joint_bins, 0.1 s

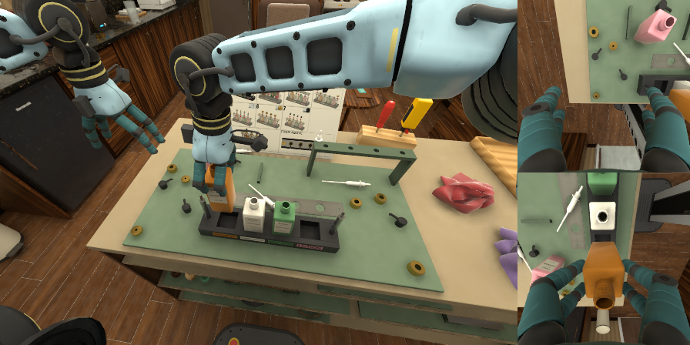R joints 131 -9 -114 79 -40 70 72, 389 134 225, 0 9 -100, -100 1 1, 44, tips 19 -30 130, 19 30 131, -19 30 131, -19 -30 131. L joints 139 66 -123 101 -70 99 -60, 443 351 258, 0 0 -100, 0 -100 0, 112, tips 19 66 131, 19 -66 131, -19 -66 131, -19 66 131. Torso joints 697. Base. Camera 131 14 546, 66 9 -74, 13 -99 0

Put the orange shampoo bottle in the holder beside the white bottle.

125 125 123 130 127 121 129 67 128 128 128 128 128 128 128 128 128 128 128 128 128 128 128 128 128 128 128 255 128 128 128 128 128 128 128 128 128 128 128 128 129 128 128 128
